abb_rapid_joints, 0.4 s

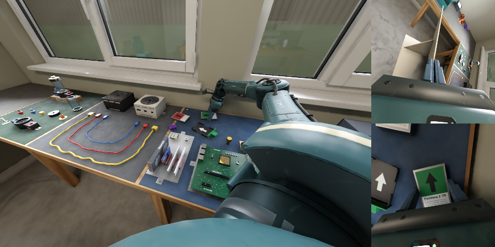R joints 89 68 -111 46 -59 69 -72, 483 -605 15, 20 19 -96, 68 -73 0, 69. L joints 71 132 -27 110 -69 80 56, 245 545 437, 71 27 -65, 66 -56 50, 2. Torso joints 322. Base. Head -42 38. Camera 94 -57 463, 59 -52 -62, -67 -75 0
T_ROB_R: MoveAbsJ [89.4,67.7,-110.9,45.7,-59.0,69.3,-72.0], vmax, fine, tool0;
T_ROB_R: g_MoveTo 69.3;
T_ROB_L: MoveAbsJ [71.2,131.6,-26.8,110.5,-69.3,80.2,55.9], vmax, fine, tool0;
T_ROB_L: g_MoveTo 2.3;
Set_torso [322.3];
Set_base [0.0,0.0,0.0];
Set_head [-41.8,38.1];

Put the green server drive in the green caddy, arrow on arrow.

T_ROB_R: MoveAbsJ [95.8,69.2,-112.4,47.9,-61.6,73.1,-69.8], vmax, fine, tool0;
T_ROB_R: g_MoveTo 59.8;
T_ROB_L: MoveAbsJ [71.4,131.6,-26.8,110.4,-69.2,80.2,56.0], vmax, fine, tool0;
T_ROB_L: g_MoveTo 0.3;
Set_base [-0.1,0.0,0.0];
